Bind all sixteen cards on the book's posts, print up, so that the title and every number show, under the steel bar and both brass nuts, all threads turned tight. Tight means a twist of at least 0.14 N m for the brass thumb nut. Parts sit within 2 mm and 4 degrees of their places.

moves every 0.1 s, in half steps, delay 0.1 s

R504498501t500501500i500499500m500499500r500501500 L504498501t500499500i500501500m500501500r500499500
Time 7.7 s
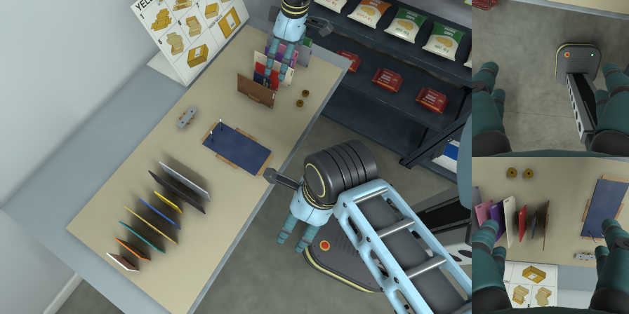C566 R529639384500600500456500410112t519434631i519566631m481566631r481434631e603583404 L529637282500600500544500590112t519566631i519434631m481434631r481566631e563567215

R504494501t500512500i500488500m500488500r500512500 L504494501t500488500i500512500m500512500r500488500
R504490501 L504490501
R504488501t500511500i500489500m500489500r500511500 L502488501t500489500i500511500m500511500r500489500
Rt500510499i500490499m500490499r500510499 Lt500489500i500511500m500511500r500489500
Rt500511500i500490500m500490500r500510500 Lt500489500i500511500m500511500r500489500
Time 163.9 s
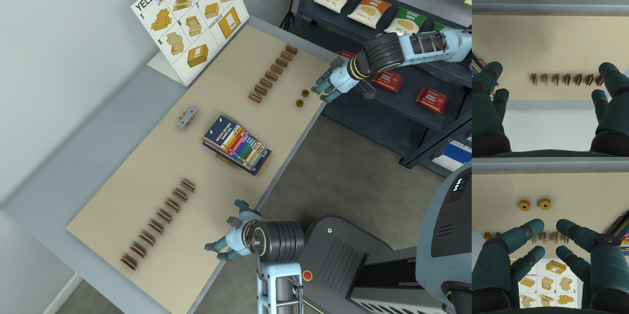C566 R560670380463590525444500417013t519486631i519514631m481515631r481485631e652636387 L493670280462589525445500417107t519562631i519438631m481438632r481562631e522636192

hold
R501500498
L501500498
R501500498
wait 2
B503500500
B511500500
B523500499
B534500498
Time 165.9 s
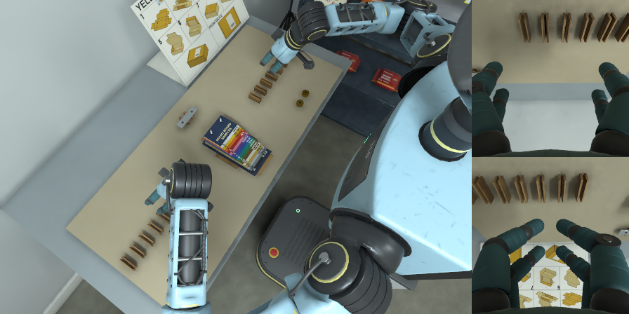C566 R523670407464590525443500418013t519486631i519514631m481515631r481485631e616637412 L455670307463589525444500417107t519562631i519438631m481438632r481562631e483636218

hold
hold
hold
hold
hold
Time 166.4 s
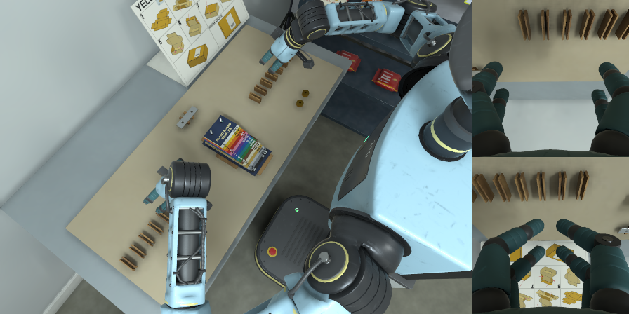C566 R523670407464590526443500418013t519486631i519514631m481515631r481485631e615637412 L455670307462589525444500417107t519562631i519438631m481438632r481562631e482636219

hold
hold
hold
hold
R505502497500498500500t500499500i500501500m500501500r500499500 L501500504
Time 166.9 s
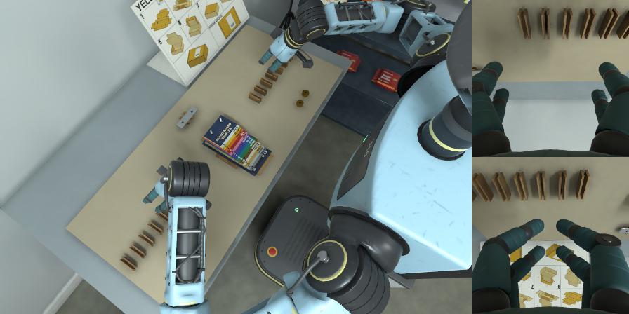C566 R523670407464590526443500418013t519486631i519514631m481515631r481485631e615637412 L455670308462589525444500417107t519562631i519438631m481438632r481562631e482636219

R521510487499488496500t500487500i500513500m500513500r500487500 L501504525
R540522472497476491500t500484500i500516500m500515500r500485500 L503510553499500498500
R565536457495460484500t500487500 L500516588
R582548444491448481500 L502522616497500495500
R595556435491438476500i500503500 L501526632497500495500
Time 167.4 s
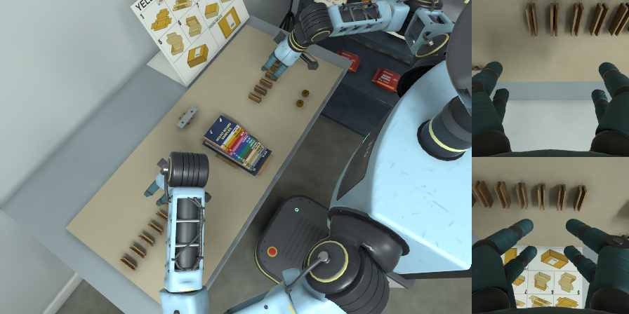C566 R527673404465591521451501413039t519472631i519527631m481527631r481473631e620634412 L454671314463590525444500417107t519562631i519438631m481438632r481562631e480640226

R598562432489436476500 L503526641495500494500
R588570439490444478500m500501500r500499500 L502526645
R569578452491456483500 L503528645497500497500
R543580469 L503528647497500497500
R524574484498486493500 L501528647497498495500
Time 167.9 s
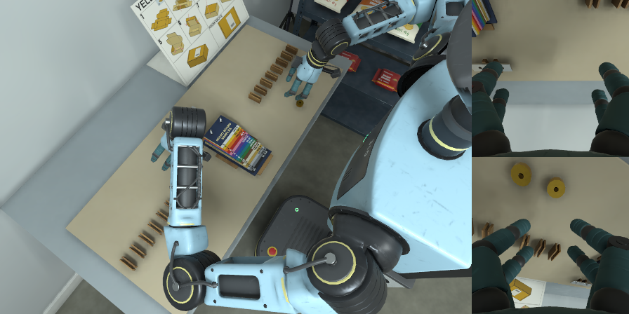C566 R544685392473596504488501401044t519470631i519530631m481530631r481470631e631622411 L454677341467592522444500417108t519562631i519438631m481438632r481562631e478646255

R511552491499494498500 L501528647497498495500
R506528495 L500530642499500496500
L502538628499500498500
L503548607501500498500
L504560570
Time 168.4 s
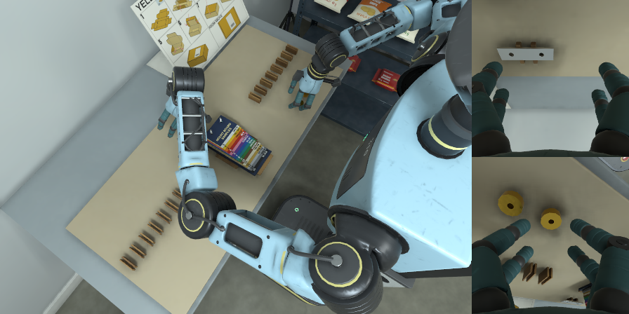C566 R547695390476597501494500400044t519470631i519530631m481530631r481470631e632624411 L454683370471594518445499417107t519562631i519438631m481438632r481562631e484641284

L501566536
L500550513
L500530500
hold
hold
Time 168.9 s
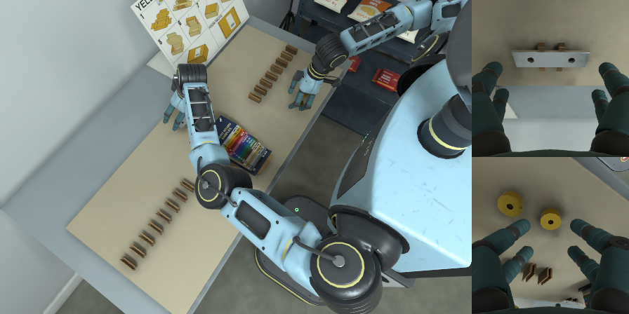C566 R547695390476597501494500400044t519470631i519530631m481530631r481470631e632624411 L454693379471594518445499417107t519562631i519438631m481438632r481562631e491639295

hold
hold
L499510498
L497520497500502500500
L497522497
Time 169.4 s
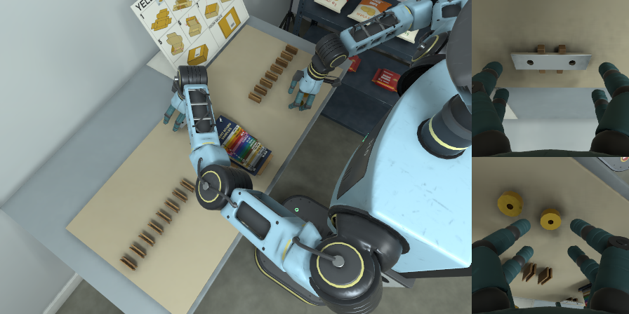C566 R547695390476597501494500400044t519470631i519530631m481530631r481470631e632624411 L454695379471594519445500417107t519562631i519438631m481438632r481562631e491640295

L497518497
L499510498
hold
hold
hold
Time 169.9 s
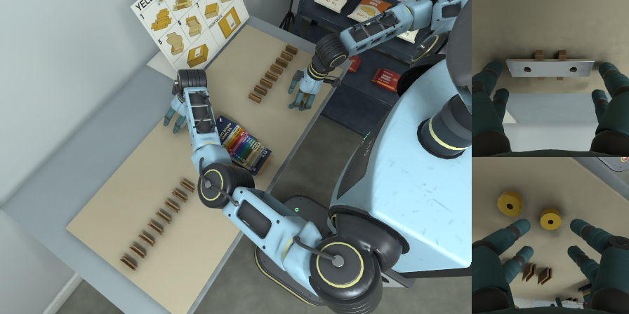C566 R547695390476597501494500400044t519470631i519530631m481530631r481470631e632624411 L453698379471594519444500417107t519562631i519438631m481438632r481562631e492640295

hold
hold
L501498496
L502498494
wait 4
R499510496t500512500i500488500m500488500r500512500 Lt500488500i500512500m500511500r500488500
R499518496
